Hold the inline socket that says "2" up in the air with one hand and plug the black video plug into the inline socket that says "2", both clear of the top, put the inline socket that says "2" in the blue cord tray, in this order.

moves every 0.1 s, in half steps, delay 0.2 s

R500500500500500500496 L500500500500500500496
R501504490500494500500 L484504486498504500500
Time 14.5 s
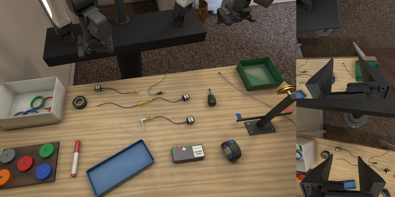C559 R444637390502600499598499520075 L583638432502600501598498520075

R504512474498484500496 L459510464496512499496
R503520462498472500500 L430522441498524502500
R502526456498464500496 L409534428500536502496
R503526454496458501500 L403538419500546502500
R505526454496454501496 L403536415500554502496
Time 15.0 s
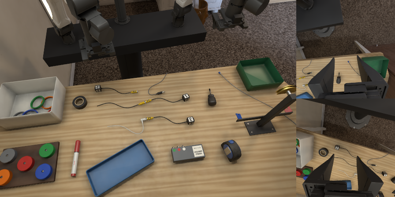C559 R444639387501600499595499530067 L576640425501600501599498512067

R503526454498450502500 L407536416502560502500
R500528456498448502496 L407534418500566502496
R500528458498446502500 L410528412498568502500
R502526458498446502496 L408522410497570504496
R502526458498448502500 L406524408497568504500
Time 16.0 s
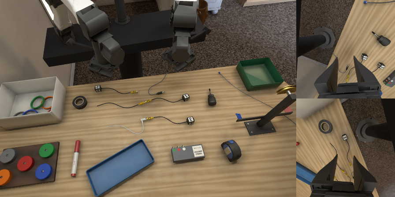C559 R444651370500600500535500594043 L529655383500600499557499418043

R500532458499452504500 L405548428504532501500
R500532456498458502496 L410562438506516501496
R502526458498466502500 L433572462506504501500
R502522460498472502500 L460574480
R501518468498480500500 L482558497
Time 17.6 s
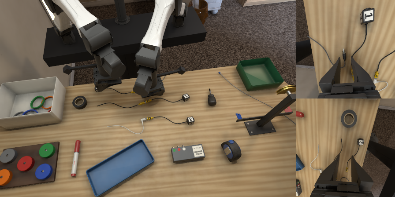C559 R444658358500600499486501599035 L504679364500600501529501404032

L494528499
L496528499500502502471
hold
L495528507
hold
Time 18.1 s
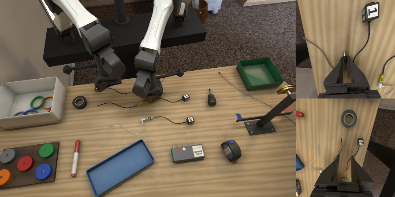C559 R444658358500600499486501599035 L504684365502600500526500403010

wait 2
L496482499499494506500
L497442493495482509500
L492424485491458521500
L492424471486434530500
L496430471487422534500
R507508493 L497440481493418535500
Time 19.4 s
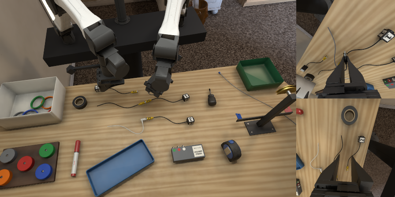C559 R449659359500600499486501599035 L503669362474596488585517451010

R592548534 L505464479510426544500
R557562526 L506462473510428546500
R526568518505500505500 L506466471512434546500
R508548513 L506478471513446538500
L507488477512458532500
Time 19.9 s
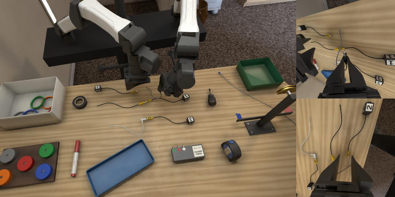C559 R472668366501600500486501599035 L504665358454585475586550513010

L506490487507476519500
hold
hold
hold
R509530509501500504500
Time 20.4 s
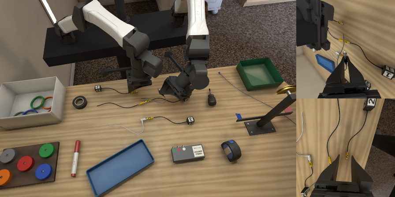C559 R473672367500600500486500599035 L505663354446578467566563541010

R516544514501498506500
R518556515499496504500
R519554509
R512552504
R503550505498500502500
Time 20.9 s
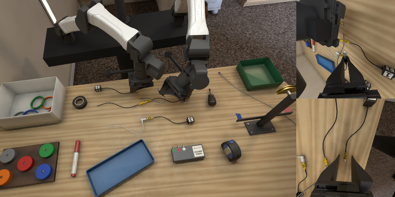C559 R475676369498600502484498599035 L505663354446578467566563541010

R497546506
R497538506
R497530506502502502465
hold
R500530500498500502500
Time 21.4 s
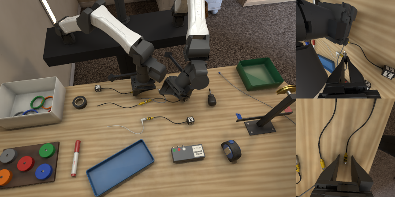C559 R477683369499600500483500599035 L505663354446578467566563541010

hold
hold
hold
R501476494498500498500
R495426491501506492500 L495492495
R479398493516526486500 L469496489498498502500
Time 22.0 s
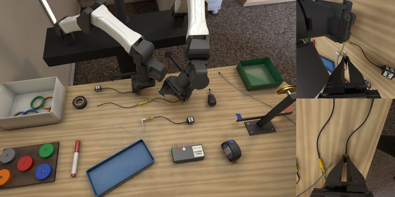C559 R477684370499600500483500599010 L505663354446578467566563541010

R463392491529552480500 L440498479498498500500
R447410490538566477500 L409500473
R440436495541568480500 L393500470
R442458496542568478500 L387502470
R444474498544568476500 L389504472
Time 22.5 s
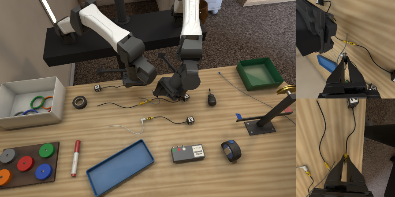C559 R469670369508598519510481598010 L496663351447578467566563542010

R446480496542566476500 L390508476
R449480493540564475500 L391510482502498498500
R445474486538562475500 L393512487
R443472478534556475500 L398510491
R452480467523540481500 L415498504500500500500
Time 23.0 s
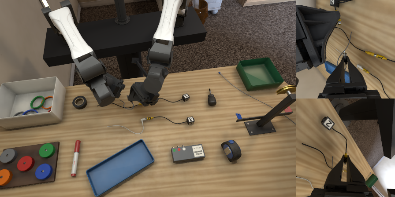C559 R454666368541582538551444565010 L469662346446577466565564541010

R469490463514520490500 L435486513498500500500
R486496474507508495500 L464490513498498500500
L483494504498498500500
R498508500506502499500
hold
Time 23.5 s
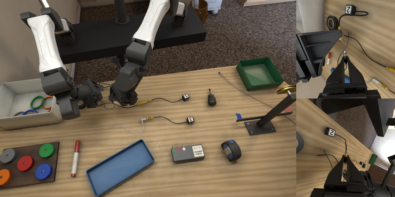C559 R444662362561570538558429540010 L452661346446577466565564540010

hold
hold
R502508498498498500500 L493484509498504502500
R503512494494494501500 L487480518499510504500
R501514492492494501500 L482480524499512504500
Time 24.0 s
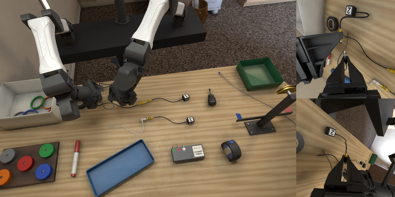C559 R444663361561570538558428539010 L450661347446577466565564540010

R503512494494494501500 L483480522
R505510497 L486480516498508502500
R507508497 L488480512
R505508497496496499500
hold
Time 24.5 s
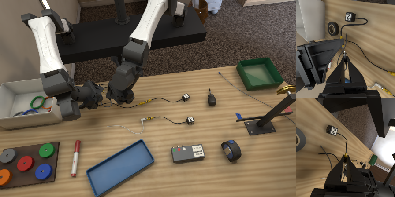C559 R444664360560571537557430542010 L448661350443577470567564537009

L493478505
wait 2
R507506497502502500500 L490476501495502505500
R510504497504504499500 L486472496493502507500
R512502498504504499500 L486472496
R510504499502504498500
hold
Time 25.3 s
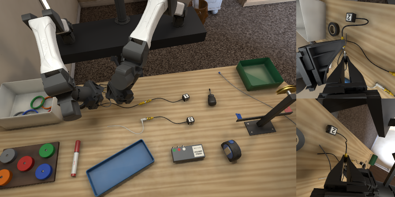C559 R445663360560571537557430542010 L448661350443576469567565536009

hold
hold
R506502503504502499500 L488474500493504505500
R508500503 L490474501493506505500
R510500499502502498500 L491476505
R509502495501504496500 L493478509497506504500
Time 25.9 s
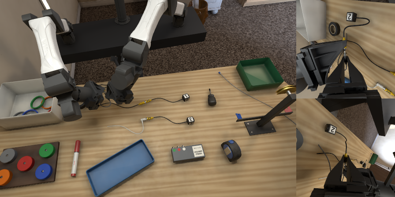C559 R445663360561570536558429540010 L447660349442575468567566535010

R509502493 L492480511499506504500
L492480513499508504500
R505504497504504501500 L490484515498508500500
R496504497506506503500 L488488516498508498500
L488488514
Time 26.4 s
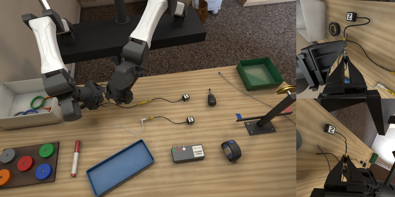C559 R446663360561570536558429539010 L447660349442575468567566534009

R498506498502504502500
hold
R498506498
hold
hold
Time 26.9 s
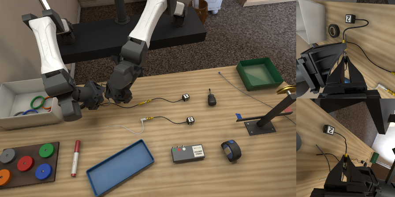C559 R445663360561570536560429536010 L446661351442576469568565533009

R507502483492502497500 L479496533508510503500
R515498466481500491500 L465504560518516505500
R522496445470502484500 L453508588527522508500
R532492422459502478500 L442510625539530510500
R543486399446502470500 L426510659551538511500
R552480376435502462500 L415510694562544515500
R562470353421502456500 L404506729574550517500
R569458330408500450500 L397502764586556519500
